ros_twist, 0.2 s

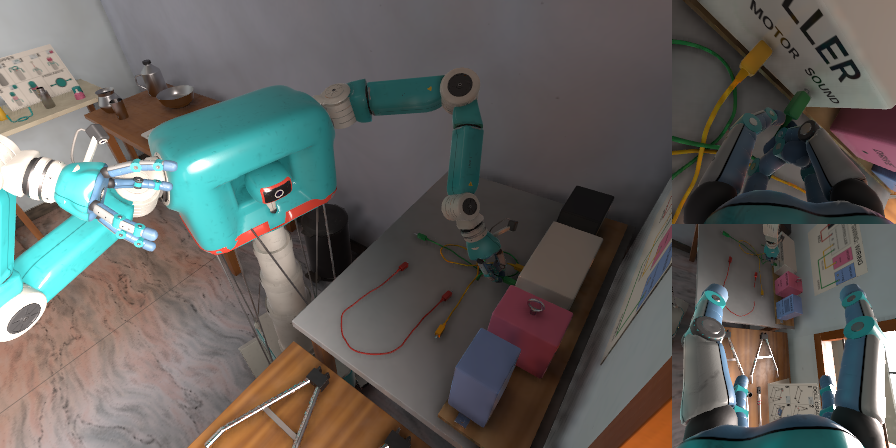R 339 -260 501, 38 76 -53, 92 -37 12, 126, tips 0 -73 123, 72 0 123, 0 72 123, -72 0 123. L 552 384 53, 59 15 -80, 77 20 61, 0, tips 0 -15 98, 8 0 123, 0 15 75, -7 0 124. Base. Camera 884 -272 834, -65 38 -65, 57 81 -10

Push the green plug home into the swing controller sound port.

right_twist: {linear: {x: 0.000, y: 0.000, z: 0.000}, angular: {x: 0.00, y: 0.00, z: 0.00}}
right_gripper: {position: 0.126}
right_thumb: {thumb_x: 0.000, thumb_y: 0.000, thumb_z: 0.000}
right_index: {index_x: 0.000, index_y: 0.000, index_z: 0.000}
right_middle: {middle_x: 0.000, middle_y: 0.000, middle_z: 0.000}
right_ring: {ring_x: 0.000, ring_y: 0.000, ring_z: 0.000}
left_twist: {linear: {x: 0.000, y: 0.000, z: 0.000}, angular: {x: 0.00, y: 0.00, z: 0.00}}
left_gripper: {position: 0.000}
left_thumb: {thumb_x: 0.000, thumb_y: 0.000, thumb_z: 0.000}
left_index: {index_x: -0.007, index_y: 0.000, index_z: -0.007}
left_middle: {middle_x: 0.000, middle_y: 0.000, middle_z: 0.000}
left_ring: {ring_x: 0.006, ring_y: 0.000, ring_z: -0.001}
cmd_vel: {linear: {x: 0.000, y: 0.000}, angular: {z: 0.00}}
